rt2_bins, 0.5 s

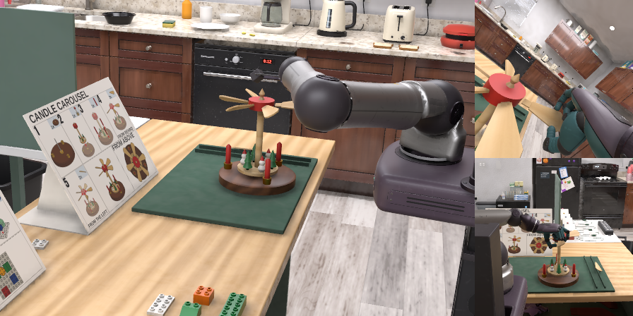R 398 -220 239, 0 -49 -87, 9 -87 48, 21, tips 16 22 107, 17 71 108, 7 45 63, -10 43 56, -22 42 51. Base. Camera -16 1450 689, 31 -89 -33, -94 -35 4

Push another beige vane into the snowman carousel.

0 133 128 128 128 128 128 239 128 128 128 128 128 128 128 128 128 128 128 128 128 128 128 128 128 128
